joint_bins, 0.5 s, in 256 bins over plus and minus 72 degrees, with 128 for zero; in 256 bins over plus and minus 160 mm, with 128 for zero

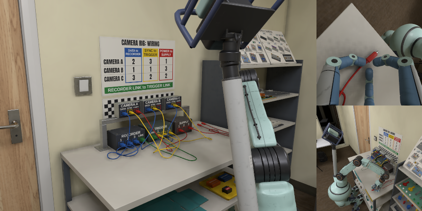R joints 48 31 77 -8 93 -151, 257 -378 868, -54 16 -83, -15 95 28, 18, tips 0 -17 133, 15 9 132, -15 9 132. Torso joints 91. Base. Camera -403 773 1296, 77 -61 -20, -62 -79 0

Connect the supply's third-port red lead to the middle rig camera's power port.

128 129 131 128 125 128 33 128 128 128 128 128 128 128 128 128 128 128 128 128
